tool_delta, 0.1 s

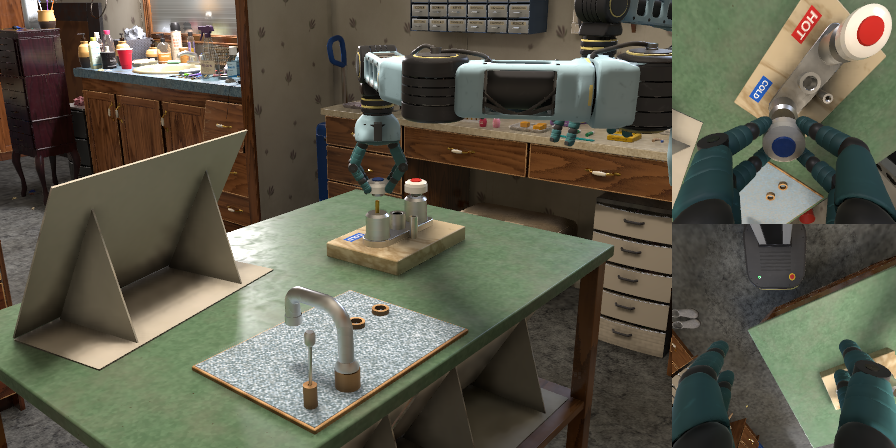R 447 271 1274, 0 100 0, -90 0 -43, 112, tips 19 -66 131, 19 66 131, -19 66 131, -19 -66 131. L 68 365 1308, 0 100 -1, 100 0 -4, 23, tips 19 19 130, 19 -20 130, -19 -20 130, -19 20 130. Base. Camera 1356, -1 32 95, 100 3 0

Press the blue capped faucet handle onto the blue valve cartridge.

R501501500 L501500503500501500485t499487495i501522491m501522490r501479490 B500500500
